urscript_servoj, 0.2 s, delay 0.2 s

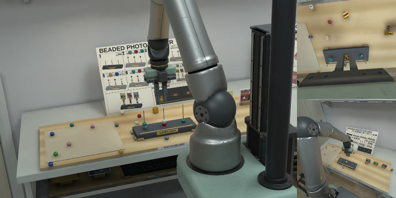R joints 59 20 -29 119 14 44 -8, 90 -422 130, 0 0 -100, -100 -3 0, 15. Torso joints 492. Base. Camera 416 990 682, -18 -92 -36, -97 22 -6
servoj([1.0228, 0.3489, -0.4994, 2.0852, 0.2432, 0.7604, -0.1381])
rq_move(220)
set_torso([0.492])
set_base([0.000, 0.000, 0.0000])

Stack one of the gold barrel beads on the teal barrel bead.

servoj([1.1037, 0.2526, -0.5591, 2.1919, 0.1945, 0.7462, -0.2557])
rq_move(231)
